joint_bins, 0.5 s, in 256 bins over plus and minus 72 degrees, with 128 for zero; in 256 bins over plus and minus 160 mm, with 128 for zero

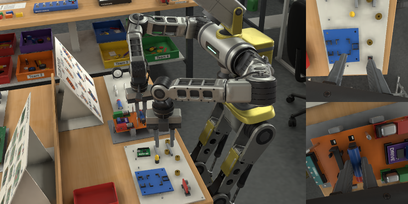R joints 100 15 -108 95 -81 75 -8, 420 -13 60, 0 0 -100, 100 -9 0, 17. L joints 123 60 -122 101 -74 85 -74, 436 317 151, 0 0 -100, -94 34 0, 38. Torso joints 399. Base. Camera 769 1293 948, -25 -81 -53, -95 32 -5

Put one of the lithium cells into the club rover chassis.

127 128 127 127 127 127 128 0 128 128 128 128 128 128 128 88 128 128 128 128
